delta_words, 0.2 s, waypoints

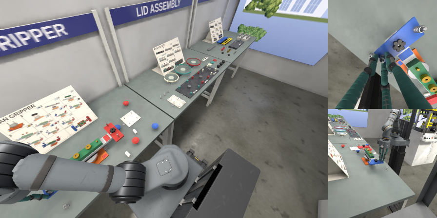R -536 669 59, 1 100 0, -75 0 66, 26. Base. Camera 793, 0 77 64, 100 0 0

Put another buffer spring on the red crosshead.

R right 22 up 43 near 28 tipaway 0 open 3 B500499500
